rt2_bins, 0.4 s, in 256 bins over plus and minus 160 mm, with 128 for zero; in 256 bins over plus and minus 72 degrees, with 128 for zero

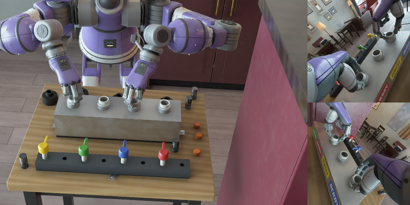R 492 -123 954, 1 1 -100, 88 48 2, 25, tips 15 27 124, 24 67 125, 6 67 125, -10 43 56. L 515 75 954, 1 -1 -100, -84 55 -2, 26, tips 14 -26 124, 23 -67 125, 6 -67 125, -10 -43 55. Base. Camera 1559 -3 1789, -77 11 -63, 9 99 5

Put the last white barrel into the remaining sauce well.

0 128 128 129 128 128 128 181 127 116 131 129 135 130 128 134 130 128 128 128 128 128 129 128 128 128 179 128 138 130 128 122 130 128 122 130 128 128 128 128 128 128
